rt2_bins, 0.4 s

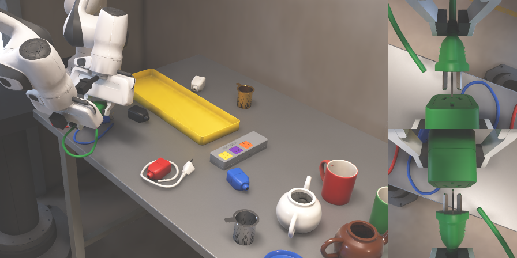R 602 41 124, -16 36 -92, 90 44 2, 10. L 556 133 121, 16 -32 -93, -90 -45 0, 42. Camera 1733 -436 861, -67 53 -53, 60 80 4

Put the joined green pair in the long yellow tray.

0 125 134 128 127 129 128 255 128 128 128 128 128 128 250
